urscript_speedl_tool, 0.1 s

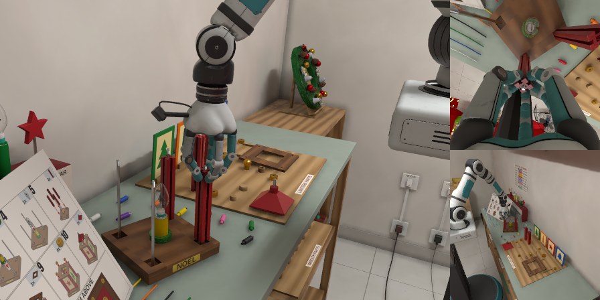R -17 340 801, -2 100 -2, 73 3 68, 19, tips 0 -19 147, 17 -6 146, 9 14 146, -9 14 146, -17 -6 146. Base. Camera 526, 2 34 94, 100 -6 0

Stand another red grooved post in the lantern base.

speedl(in_tool([0.000, 0.004, 0.047, 0.00, 0.00, 0.00]), a=5)
rq_move(249)
set_thumb([0.000, 0.000, 0.000])
set_index([0.000, 0.000, 0.000])
set_middle([0.000, 0.000, 0.000])
set_ring([0.000, 0.000, 0.000])
set_little([0.000, 0.000, 0.000])
set_base([0.000, 0.000, 0.00])
